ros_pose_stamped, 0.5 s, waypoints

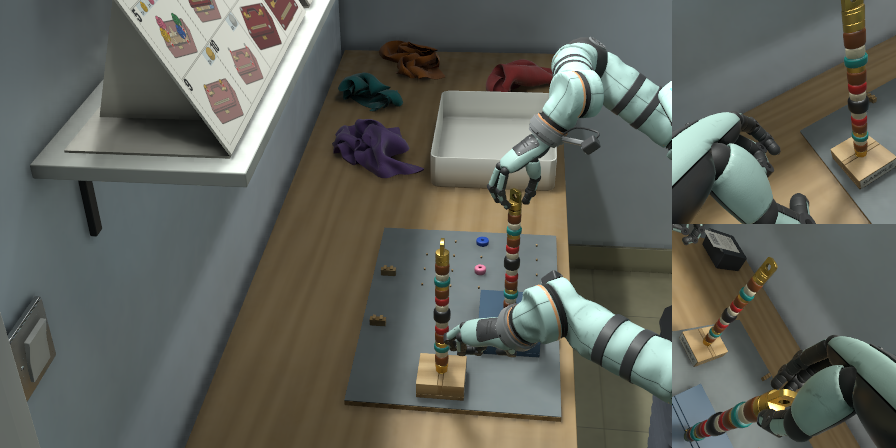R 501 4 290, 0 0 -100, 94 33 0, 22, tips 12 22 104, 18 56 105, 4 58 105. L 544 293 196, -1 -42 -91, -100 2 0, 29, tips 13 -11 91, 13 -68 91, 5 -37 62. Base. Camera 516 1463 1176, 17 -83 -54, -98 -16 -5
right_pose: {position: {x: 0.5006, y: 0.0040, z: 0.2896}, orientation: {x: 0.578, y: 0.816, z: -0.002, w: 0.001}}
right_gripper: {position: 0.0221}
right_thumb: {thumb_x: 0.0122, thumb_y: 0.0220, thumb_z: 0.1044}
right_index: {index_x: 0.0183, index_y: 0.0557, index_z: 0.1049}
right_middle: {middle_x: 0.0037, middle_y: 0.0576, middle_z: 0.1052}
left_pose: {position: {x: 0.5439, y: 0.2933, z: 0.1961}, orientation: {x: 0.683, y: -0.698, z: 0.153, w: 0.153}}
left_gripper: {position: 0.0289}
left_thumb: {thumb_x: 0.0134, thumb_y: -0.0107, thumb_z: 0.0909}
left_index: {index_x: 0.0131, index_y: -0.0676, index_z: 0.0909}
left_middle: {middle_x: 0.0051, middle_y: -0.0368, middle_z: 0.0622}
base: {forward: 0.0000, left: 0.0000, turn_left: 0.000}

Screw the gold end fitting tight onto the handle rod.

right_pose: {position: {x: 0.4994, y: 0.0027, z: 0.2890}, orientation: {x: 0.118, y: 0.993, z: 0.000, w: 0.002}}
right_gripper: {position: 0.0242}
right_thumb: {thumb_x: 0.0122, thumb_y: 0.0209, thumb_z: 0.1044}
right_index: {index_x: 0.0183, index_y: 0.0572, index_z: 0.1049}
right_middle: {middle_x: 0.0037, middle_y: 0.0587, middle_z: 0.1052}
left_pose: {position: {x: 0.5438, y: 0.2934, z: 0.1960}, orientation: {x: 0.683, y: -0.698, z: 0.152, w: 0.153}}
left_gripper: {position: 0.0288}
left_thumb: {thumb_x: 0.0134, thumb_y: -0.0105, thumb_z: 0.0909}
left_index: {index_x: 0.0127, index_y: -0.0674, index_z: 0.0908}
left_middle: {middle_x: 0.0051, middle_y: -0.0368, middle_z: 0.0623}
